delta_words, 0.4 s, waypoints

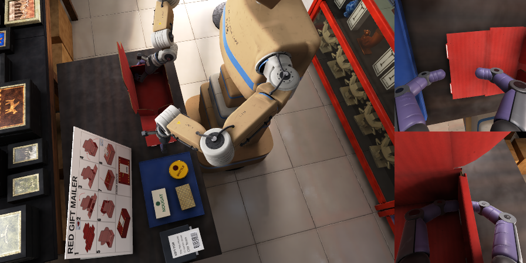R -248 1169 791, -73 68 -4, -6 0 100, 5, tips 0 -9 129, 0 13 130. L -112 1163 461, -21 97 13, -22 -18 96, 46, tips 0 31 130, 0 -31 131. Base. Camera 1191, 4 92 39, 100 -4 0

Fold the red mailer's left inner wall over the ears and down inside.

R down 4 tipaway 0 close 5t500511492i500482489 L left 4 down 17 tipaway 0 open 1i500499500 B500500500
